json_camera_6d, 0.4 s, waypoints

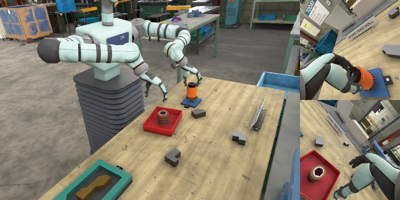R 24 -14 896, 5 87 49, 88 19 -44, 74, tips 13 -4 105, 18 83 106, 3 82 106. L 219 -83 1120, 5 88 48, -100 2 8, 47, tips 13 -9 105, 18 -69 106, 4 -69 105. Base. Camera 594, -6 -87 -48
{"right": {"position": [0.024, -0.014, 0.896], "rotation": [0.477, -0.451, 0.754, 0.877, 0.191, -0.441], "gripper": 0.074, "thumb": [0.013, -0.004, 0.105], "index": [0.018, 0.083, 0.106], "middle": [0.003, 0.082, 0.106]}, "left": {"position": [0.219, -0.083, 1.120], "rotation": [-0.063, 0.483, -0.874, -0.997, 0.017, 0.081], "gripper": 0.047, "thumb": [0.013, -0.009, 0.105], "index": [0.018, -0.069, 0.106], "middle": [0.004, -0.069, 0.105]}, "base": [0.000, 0.000, 0.000]}

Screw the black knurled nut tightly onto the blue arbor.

{"right": {"position": [0.023, -0.014, 0.896], "rotation": [0.477, -0.451, 0.754, 0.877, 0.191, -0.441], "gripper": 0.074, "thumb": [0.013, -0.004, 0.105], "index": [0.018, 0.083, 0.105], "middle": [0.003, 0.083, 0.106]}, "left": {"position": [0.218, -0.085, 1.119], "rotation": [0.342, 0.440, -0.830, -0.938, 0.215, -0.273], "gripper": 0.033, "thumb": [0.013, -0.018, 0.104], "index": [0.018, -0.063, 0.105], "middle": [0.004, -0.062, 0.105]}, "base": [0.000, 0.000, 0.000]}
